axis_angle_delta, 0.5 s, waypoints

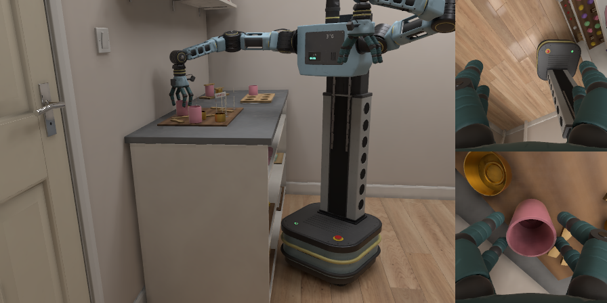R 494 -558 890, 0 0 -100, 0 100 0, 63, tips 19 -40 131, 19 39 131, -19 39 131, -19 -40 131. L 350 289 1095, 0 0 -100, 0 -100 0, 112, tips 19 66 131, 19 -66 131, -19 -66 131, -19 66 131. Base. Camera 1669 961 1171, -67 -69 -27, -71 70 -4

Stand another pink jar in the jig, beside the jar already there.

right position: 0.0 0.0 0.0; gripper: 4.7; thumb: 0.0 0.9 0.0; index: 0.0 -0.8 0.0; middle: 0.0 -0.8 0.0; ring: 0.0 0.8 0.0
left position: 0.0 0.0 0.0; rotation: -0.79 0.62 0.03 0.1
base: 0.0 0.0 0.0
